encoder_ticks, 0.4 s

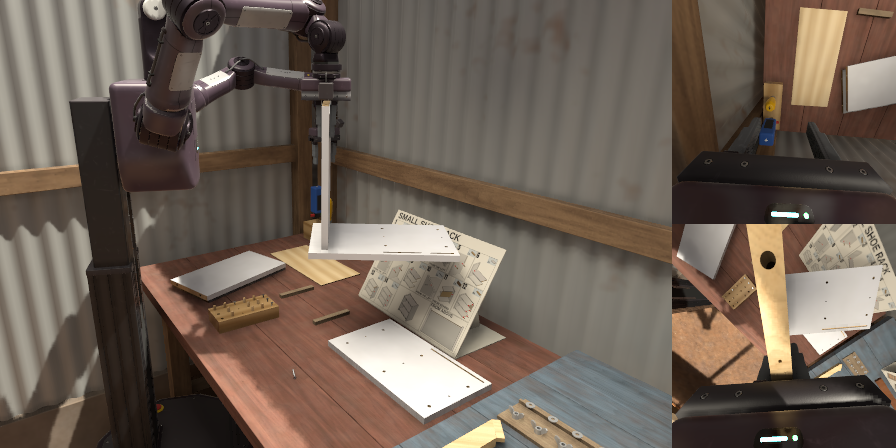R joints 163 36 -142 101 -85 52 55, 443 -270 554, 0 2 -100, 97 -25 -1, 16. L joints 118 40 -131 63 -79 29 -141, 586 394 358, 0 0 -100, -93 -35 0, 66. Torso joints 811. Base. Camera 184 -1417 711, 23 92 -31, 97 -24 1
3901,2455,430,3192,1081,2644,2673,16,3389,2506,555,2769,1145,2373,444,66,811,0,0,2048

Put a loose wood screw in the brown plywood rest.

3916,2475,434,3205,1089,2627,2683,0,3390,2506,557,2774,1145,2370,448,66,811,2,-6,2037
